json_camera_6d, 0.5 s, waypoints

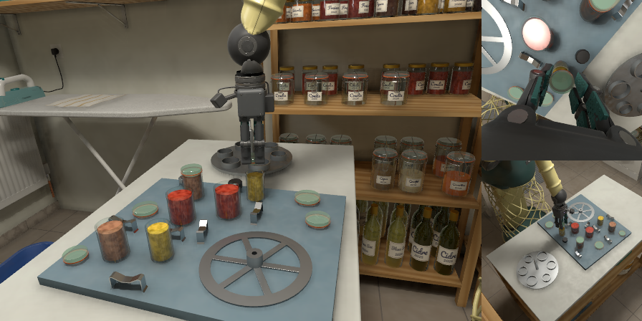R 27 -19 776, 4 93 37, 0 -37 93, 42. Base. Camera 410, -6 -93 -37
{"arm": {"position": [0.027, -0.019, 0.776], "rotation": [-0.999, 0.040, 0.021, 0.005, -0.374, 0.928], "gripper": 0.042}, "base": [0.000, 0.000, 0.000]}

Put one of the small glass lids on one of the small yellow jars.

{"arm": {"position": [0.030, -0.016, 0.776], "rotation": [-0.999, 0.042, 0.021, 0.004, -0.373, 0.928], "gripper": 0.033}, "base": [0.000, 0.000, 0.000]}
